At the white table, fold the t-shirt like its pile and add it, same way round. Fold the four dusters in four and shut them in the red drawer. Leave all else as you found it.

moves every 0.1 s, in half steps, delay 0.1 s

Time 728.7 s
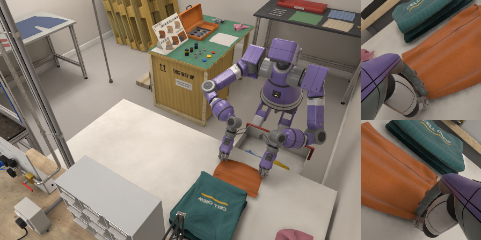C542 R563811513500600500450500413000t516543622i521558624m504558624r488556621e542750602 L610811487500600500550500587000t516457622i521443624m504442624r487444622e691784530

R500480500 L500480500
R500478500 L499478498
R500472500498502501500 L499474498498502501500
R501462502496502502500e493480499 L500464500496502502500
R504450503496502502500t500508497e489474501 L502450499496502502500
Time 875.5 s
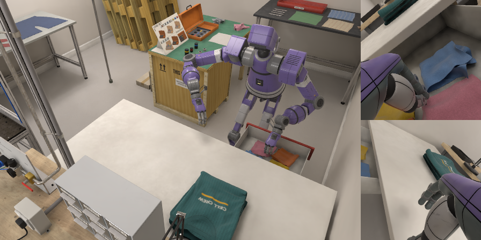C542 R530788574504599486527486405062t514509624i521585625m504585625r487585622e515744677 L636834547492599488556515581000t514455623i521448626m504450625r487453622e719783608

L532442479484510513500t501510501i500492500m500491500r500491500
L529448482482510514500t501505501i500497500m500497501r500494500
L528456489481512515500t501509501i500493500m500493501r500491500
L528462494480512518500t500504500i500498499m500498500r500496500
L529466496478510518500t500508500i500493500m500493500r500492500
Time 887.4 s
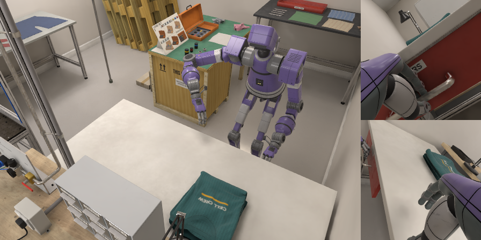C542 R530788574504599486527486405062t514509624i521585625m504585625r487585622e515744677 L623839520465579449544562565009t516467624i521443624m504443624r488442622e693797617

Li500498500
hold
Lt499504500i500496501m500496501r500493500
Lt499506501i500495501m500495501r500494500
Li500495501
Li500497501
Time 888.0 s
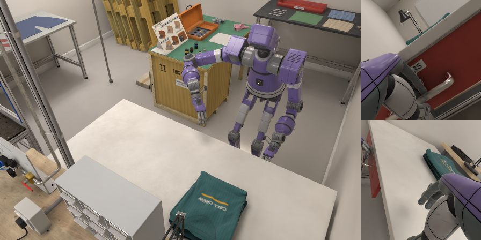C542 R530788574504599487527486405062t514509624i521585625m504585625r487585622e515744677 L623839520466579449544562566019t515470623i521437625m504436625r488434622e693797617

Lt500504500i500495500m500496500r500497500
Lm500496500r500497500
hold
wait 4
Lm500499501
L502496504i500499501m500498501r500499500
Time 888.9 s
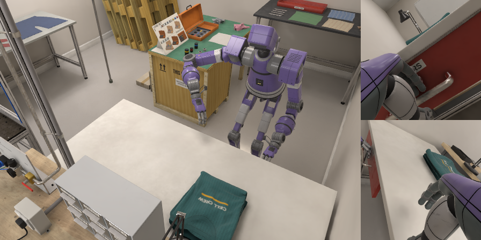C542 R530788574504599486527486405062t514509624i521585625m504585625r487585622e515744677 L623840520466579449544562566030t515476624i521431625m504431625r488430622e693797617

L506490506
L508480511t500501501i500499500m500499500
L511472517
L514468522t500503500i500498499m500498499r500498500
L518466525i500498500
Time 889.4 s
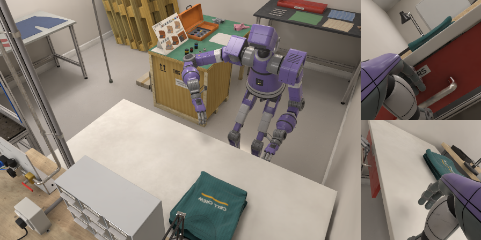C542 R530788574504599486527486405062t514509624i521585625m504585625r487585622e515744677 L625834524466579449544561566034t514477625i521429625m504429626r488429622e698795621

L523464526t501504500i500496500m500496500r500496500
L525466525
L528468526t500505500i500495500m500495500r500495500
L529470525500502500500t500504500i500496500
L531470524500504500500t500504500i500496500m500496500r500496500
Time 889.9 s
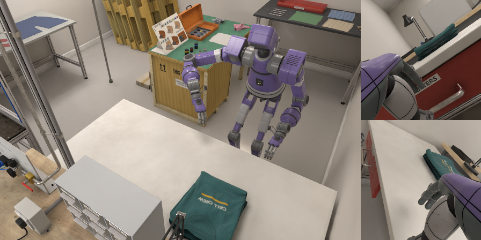C542 R530788574504599486527486405062t514509624i521585625m504585625r487585622e515744677 L632825530466579449544561566044t515483624i521424625m504423625r488423622e704791627

L533474523502508499500t500505500i500495500m500495500r500495500
L536474524502510499500
L537474523501510497500t500507500i500494500m500494500r500493500
L535478522502510499500t500504500i500497500m500497500r500496500
L535480522502510499500t500507500i500493500m500494500r500493500
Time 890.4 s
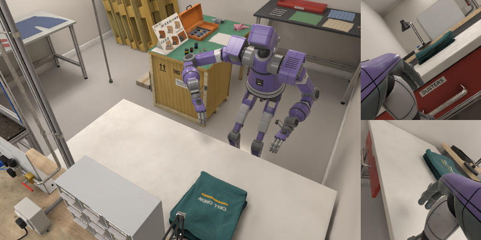C542 R530788574504599486527486405062t514509624i521585625m504585625r487585622e515744677 L641818537463580453550560563059t515490624i521416625m504416625r488415622e719781628

L530484518502510499500t500503500i500497500m500497500r500497500
L523490513502506499500t500505500i500495500m500495500r500495500
L513494507502504499500
hold
hold
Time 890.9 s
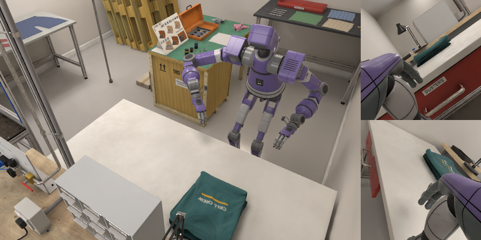C542 R530788574504599486527486405062t514509624i521585625m504585625r487585622e515744677 L647815541461581456554559560071t515496624i521410625m504410625r487409622e729771627

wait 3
L502502499
hold
L500502500
hold
hold
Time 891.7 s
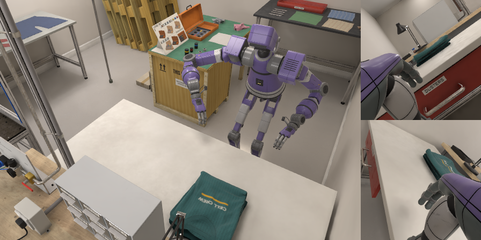C542 R530788574504599486527486405062t514509624i521585625m504585625r487585622e515744677 L647815540461581456554559560072t515497624i521410625m504410625r487409622e730770626

hold
hold
hold
hold
hold
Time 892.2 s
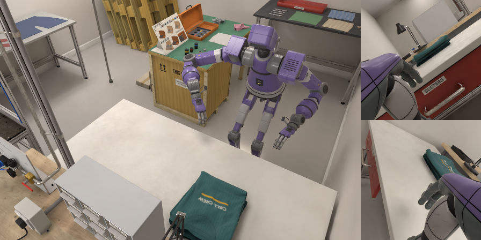C542 R530788574504599486527486405062t514509624i521585625m504585625r487585622e515744677 L647815540461581456554559560072t515497624i521410625m504410625r487409622e729771626

done
